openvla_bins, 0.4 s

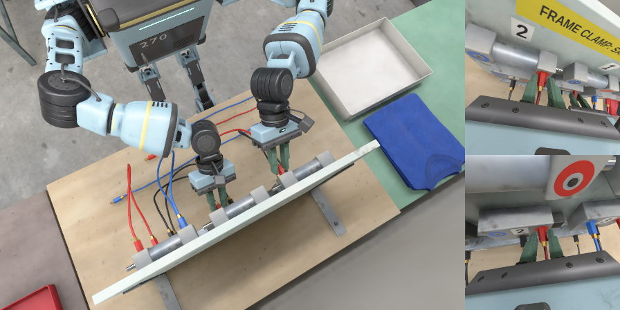R -38 138 778, 13 87 48, -84 36 -41, 21. L 117 28 707, 16 86 48, -86 36 -36, 21. Base. Camera 1853, 3 -30 -95

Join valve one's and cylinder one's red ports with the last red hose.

125 120 127 128 128 128 49 124 119 127 128 128 128 49 128 128 128
